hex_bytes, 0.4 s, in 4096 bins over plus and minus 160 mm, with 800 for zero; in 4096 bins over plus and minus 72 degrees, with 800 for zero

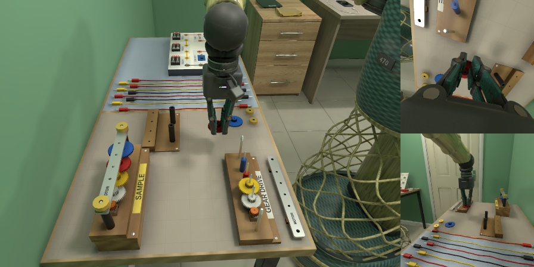R 48 406 515, 0 100 -1, -100 0 -5, 14. Camera 499, 0 65 76, 100 -1 0

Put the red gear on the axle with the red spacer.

B716C9618800800800FFD
